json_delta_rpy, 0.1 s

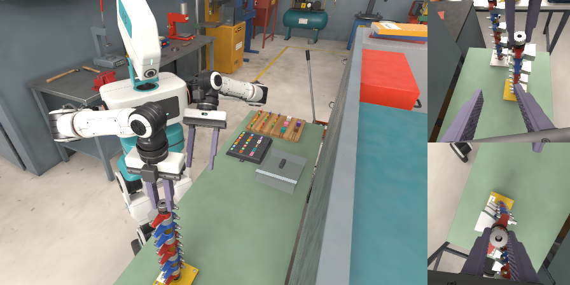R 570 -167 396, 0 0 -100, 72 70 0, 29. L 512 -17 421, 46 -45 -77, -70 -71 -1, 56. Base. Camera 1020 -304 917, -68 45 -58, 55 83 0

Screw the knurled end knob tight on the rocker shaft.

{"right": {"rotation": {"roll": 0.0, "pitch": 0.0, "yaw": -11.2}, "grip": 0.00}}
